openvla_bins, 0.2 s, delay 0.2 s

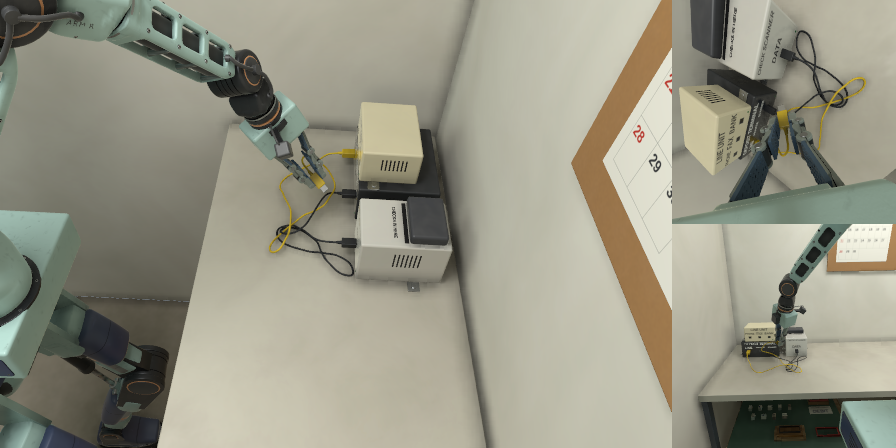R -48 -98 1036, 39 47 79, -73 68 -4, 17. Base. Camera 1720, 7 -65 -76

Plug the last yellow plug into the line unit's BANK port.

129 122 133 113 120 104 1 128 128 128
